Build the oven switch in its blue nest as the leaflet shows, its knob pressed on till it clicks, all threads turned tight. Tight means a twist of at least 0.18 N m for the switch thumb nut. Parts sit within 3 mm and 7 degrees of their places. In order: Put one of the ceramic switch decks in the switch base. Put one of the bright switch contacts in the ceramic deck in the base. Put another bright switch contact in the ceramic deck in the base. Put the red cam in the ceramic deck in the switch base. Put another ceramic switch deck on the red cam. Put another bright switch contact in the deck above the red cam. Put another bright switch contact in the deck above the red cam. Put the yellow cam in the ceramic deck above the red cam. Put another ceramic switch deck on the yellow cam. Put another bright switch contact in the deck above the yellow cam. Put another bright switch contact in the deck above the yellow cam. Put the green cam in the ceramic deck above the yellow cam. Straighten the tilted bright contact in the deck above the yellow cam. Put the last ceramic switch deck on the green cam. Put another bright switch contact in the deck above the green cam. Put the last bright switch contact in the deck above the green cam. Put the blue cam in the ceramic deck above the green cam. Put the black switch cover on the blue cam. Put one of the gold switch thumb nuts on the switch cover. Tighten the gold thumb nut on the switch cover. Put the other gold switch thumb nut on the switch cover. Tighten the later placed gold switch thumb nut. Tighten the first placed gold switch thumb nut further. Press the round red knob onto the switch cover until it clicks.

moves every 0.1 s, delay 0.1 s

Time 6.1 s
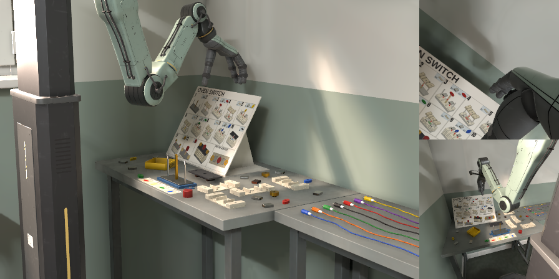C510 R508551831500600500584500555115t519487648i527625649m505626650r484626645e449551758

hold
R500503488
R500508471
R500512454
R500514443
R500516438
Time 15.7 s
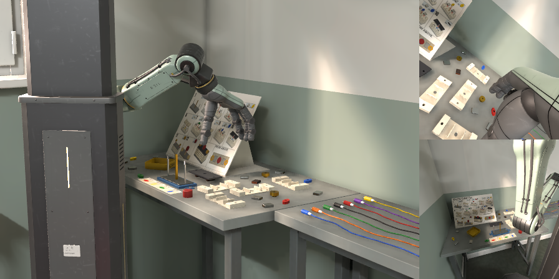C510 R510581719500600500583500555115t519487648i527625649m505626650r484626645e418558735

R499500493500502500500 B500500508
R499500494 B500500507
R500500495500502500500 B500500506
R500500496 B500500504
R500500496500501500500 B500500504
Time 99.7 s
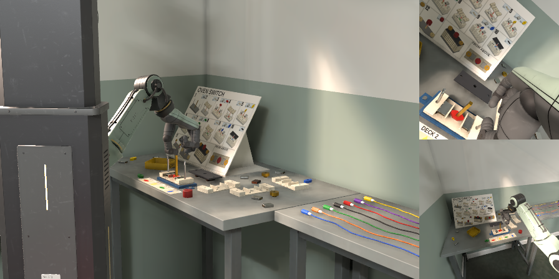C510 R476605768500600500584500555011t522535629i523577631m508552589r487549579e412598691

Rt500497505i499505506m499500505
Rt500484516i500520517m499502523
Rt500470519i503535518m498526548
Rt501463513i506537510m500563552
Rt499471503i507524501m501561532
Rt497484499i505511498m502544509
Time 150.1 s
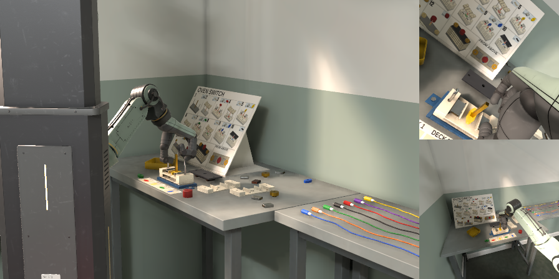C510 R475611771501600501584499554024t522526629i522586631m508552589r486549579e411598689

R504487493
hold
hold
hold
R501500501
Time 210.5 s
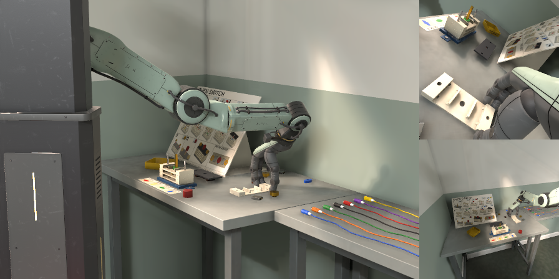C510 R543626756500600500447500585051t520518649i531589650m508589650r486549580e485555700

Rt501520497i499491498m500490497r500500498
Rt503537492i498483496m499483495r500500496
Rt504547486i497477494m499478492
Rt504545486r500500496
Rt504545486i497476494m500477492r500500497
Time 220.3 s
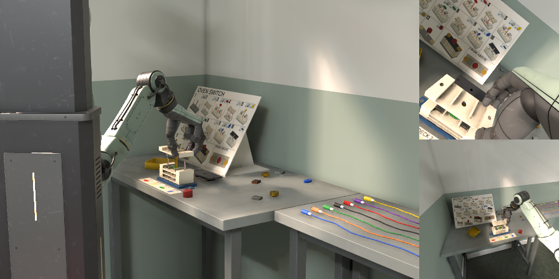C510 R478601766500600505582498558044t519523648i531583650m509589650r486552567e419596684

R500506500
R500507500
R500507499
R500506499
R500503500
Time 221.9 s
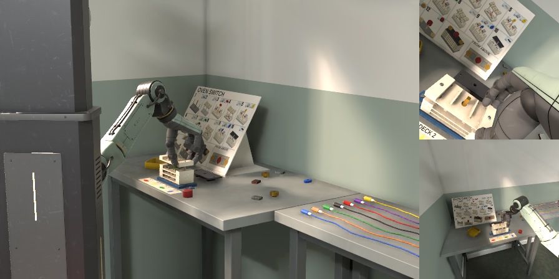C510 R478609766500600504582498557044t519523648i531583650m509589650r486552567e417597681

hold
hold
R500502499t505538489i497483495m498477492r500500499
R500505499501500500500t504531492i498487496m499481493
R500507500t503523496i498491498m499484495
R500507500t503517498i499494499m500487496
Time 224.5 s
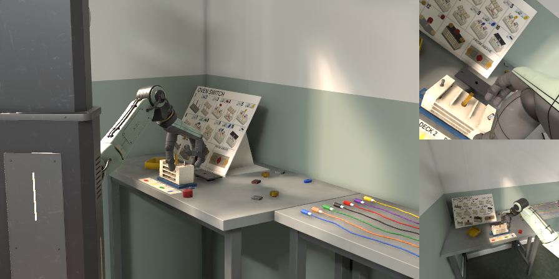C510 R478611766500600505582497557067t519513649i530599650m508599650r486548579e416597679

R500486500
R500491501
R500497500
hold
hold
hold
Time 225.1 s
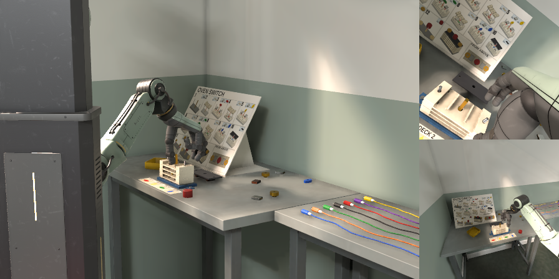C510 R478606766500600505582497557066t519513649i530599650m508599650r486548579e417597681

Rt500498500i499503501m500495499
Rt500490501i496511502m499480489
Rt500481500i493517501m499463469
Rt501478499i493518499m500463451
Rt501484498i496514497m500478460
Ri497508498m501492475
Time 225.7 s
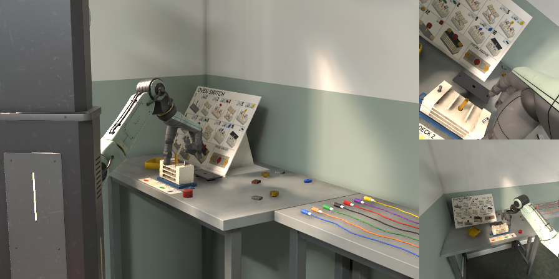C510 R478606766500600505582497557077t520492649i523620650m506556607r486548579e417597681

Ri497503499m501497492
Rm500499495
R501500499500501500500t500501500i499498500m500500497
R512503491498506499500t499505501i499495501
R524507480497513498500t499508501i499493501
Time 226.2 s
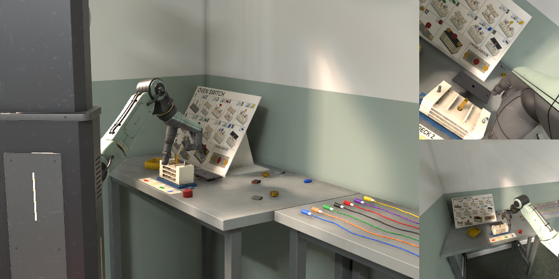C510 R479606765500600505583497555080t520488648i520623649m508552590r486548579e417597681

R533510473495520498500t500510501i500491501
R537511471493524497500t500510500i500490500
R537510471493526497500t500510500i500490500
R536509473493526498500t500510500i500490500
R535509473492526499500t500509499i500490495
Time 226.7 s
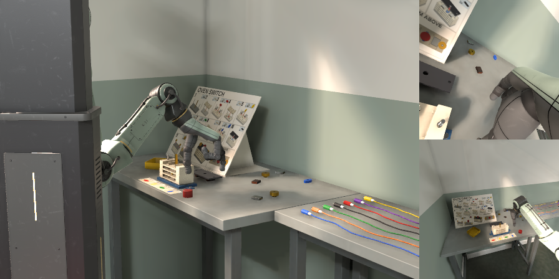C510 R498612750503600494598498518057t519504649i519607650m508552590r486548579e420596683

R535509473492526499500t500510493i500490489
R536510473492526500500t501511486i502491485
R536510473492526500500t502509484i503491486
R538510472492526501500t501506488i502491492
R540510470492525502500t501506493i501496496
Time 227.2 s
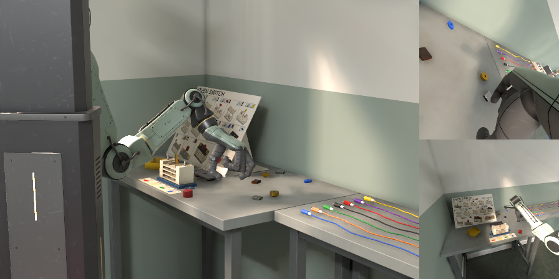C510 R517618735496598480595497470031t521521633i522589632m508552590r486548579e432592692

R537509472493522502500i500497499
R530507476495517502500
R518504486498509501500
Rt500502500
Rt500501500i500499500
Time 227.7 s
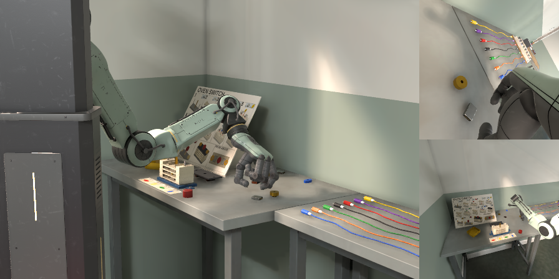C510 R532622723485595474582498443024t522526629i522585630m508552590r486548579e447585699

Rt500503499i500497499m500500497r500501498
Rt500501500i500500501m501500500r500500501
R502505503i500501500m500500501r500500501
R504510505
R505511507
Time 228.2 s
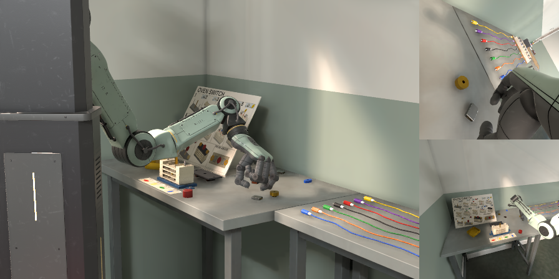C510 R532623724485595474582497443021t522528629i523584630m508552589r486548580e447585699

R504511507
R502512504
R501512501
R500509500500500499500
hold
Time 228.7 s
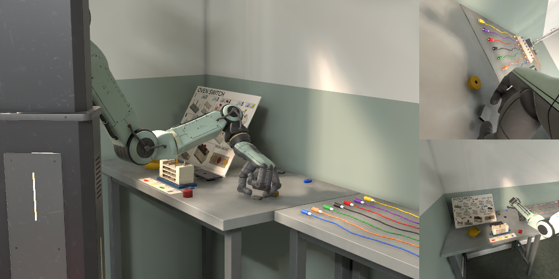C510 R534629726486595474582497443022t522528629i523585630m508552590r486548580e449584701

R499501500
R500500500
hold
Rt500501500i500499500
Rt500505500i500496500
hold
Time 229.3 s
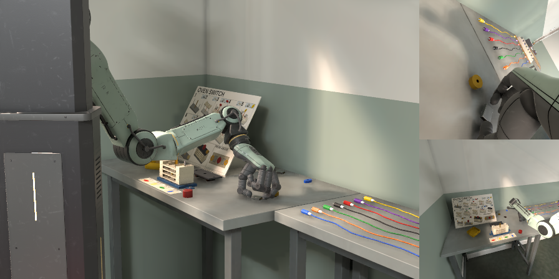C510 R534630726486596474582496443021t522528629i523584630m508552590r486548580e448584701

Ri500496501
Ri500496501
Rt500501500i500495500
Rt500502500i501494500
Rt501503500i501494500
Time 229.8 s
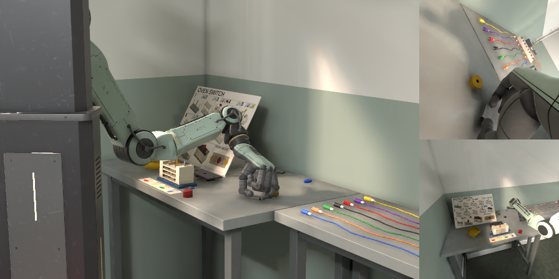C510 R534630726486596474582496443012t522533629i523577631m508552590r486548580e448584701

Rt500502500i500498500
Rt500501499i500498498m500500499r500500499
Rt501503498i501496497m500500496r500500496
hold
Rt501504498i501494498m500500496r500500496
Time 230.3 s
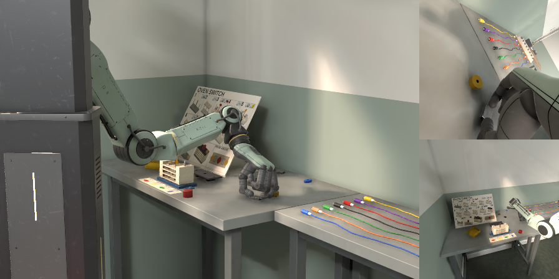C510 R534630726486596474582496443011t522534629i524576631m508552587r486548577e448584701

Rt500504498m500500496r500500497
Ri501495498r500500497
Rt499502499i500496499m501500496r500501497
hold
Rm500500499r500501499
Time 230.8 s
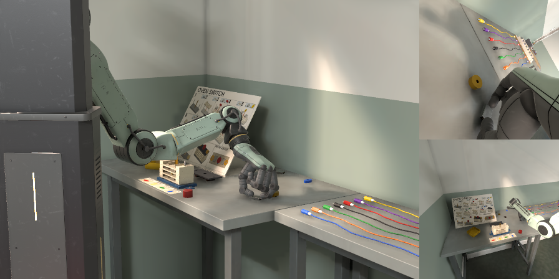C510 R534630726486596474582496443011t522534629i523576631m508553581r486549572e448584701

R500497500t500502499r500501500
R499493500
R500490500
R500488500500499500500m500500501r500500501
R499481501499496501500
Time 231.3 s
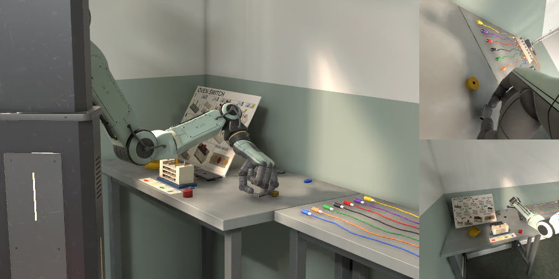C510 R534626726486596474582496443011t522534629i523576631m508553581r486550572e448584701

R496472503499492501500
R489459509498486501500
R479450515497480501500
R468454524497476501500
R458464532497475502500t500503498i501496498
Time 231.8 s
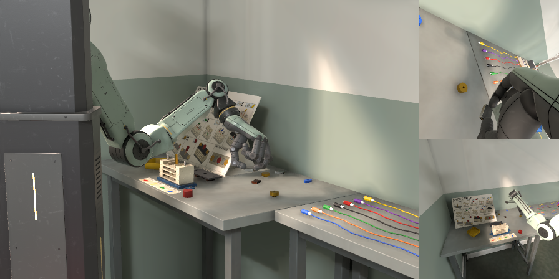C510 R527606731493595468594496466011t522534629i523576631m508553582r486550573e445585701

R451477537496473502500i501495498m500500499r500500499
R447488540496472501500m500501497r500500498
R446496541496473501500t500504498i501494497r500501497
R445499541496473501500m500501497r500501497
R445501540497474500500m500500497
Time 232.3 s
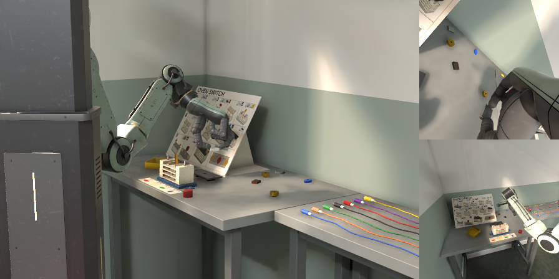C510 R500597751510592462598496517011t522534629i524576631m508554579r486551570e430589702

R446504539497475500500m500500498r500501498
R454514534498479500500
R465525527499484501500
R480530515499491501500
R493528505
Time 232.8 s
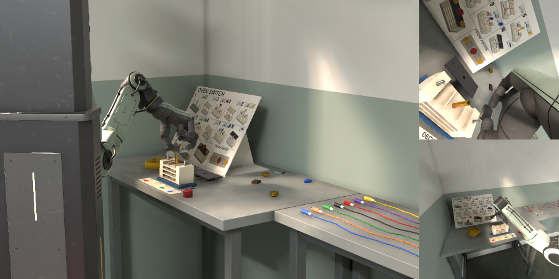C510 R477604769526590464585497553011t522534629i524576631m508554576r486552568e418593698

R499519500501499501500
Rt500503498i501496498
Rt500502498m500500501r500499501
Rt500502499m500500503r500498503
Rm500499504r500498504
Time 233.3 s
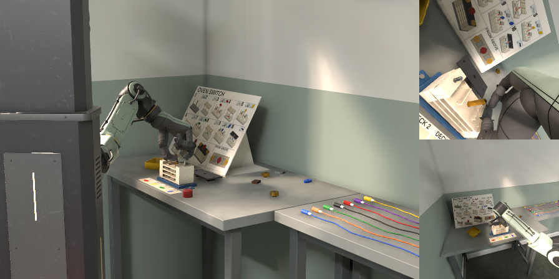C510 R476610769526590465584497555011t522534629i524576631m508554577r486551568e416594695

R501502499500501499500
R502504498i500497499m500500502r500500502
R501505498500501499500
R501505499
R500504501
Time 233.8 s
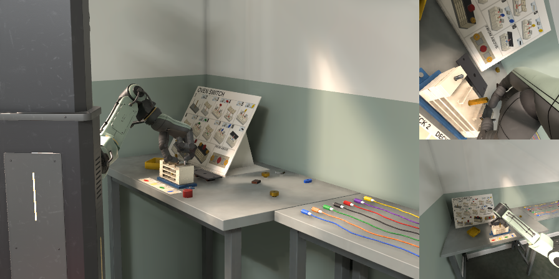C510 R477612768526590465585496553011t522534629i524576631m508553581r486550572e416594694

R499504502
R499504502
R501504501
R500503500
R499503500
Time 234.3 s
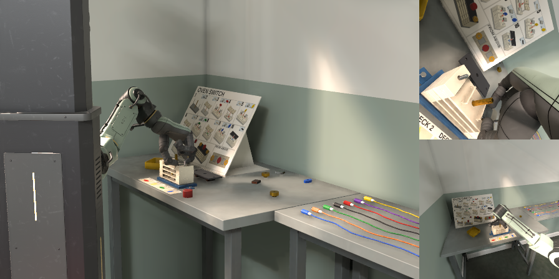C510 R477614769526590465585496553011t522534629i524576631m508553581r486550572e416594693

R498503499
R498502499
hold
R501501500i500496499m500500501r500500501
Rt501503498i501496498
Ri501495498m500499500r500500499
Rt500504498m500500498
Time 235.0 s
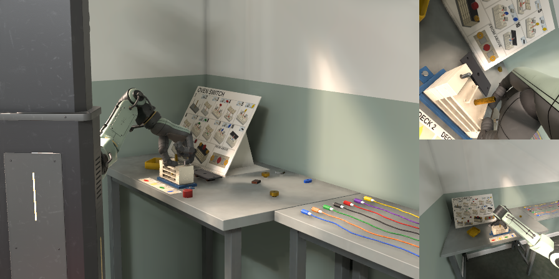C510 R477615769526590465585496553010t522535629i524576631m508553582r486550572e416594693

Ri501494498m500500497r500501497
Ri500495498
Rt500501499i500498499m500500501r500500501
Rt501500500i500501500m500500502
Rt500499500
Rt500498500i500501500
Rt500498500i500502500
